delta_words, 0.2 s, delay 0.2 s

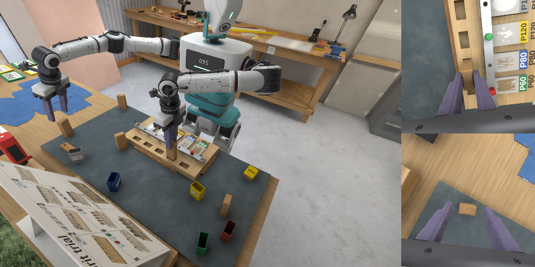R -577 528 683, -25 97 5, 19 0 98, 64. L -73 541 551, 0 100 0, 52 -1 86, 21. Base. Camera 1512, 5 65 76, 100 -8 0

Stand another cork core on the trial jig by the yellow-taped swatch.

R right 1 down 7 tipaway 0 L left 1 down 5 cw 1 close 21 B500500500
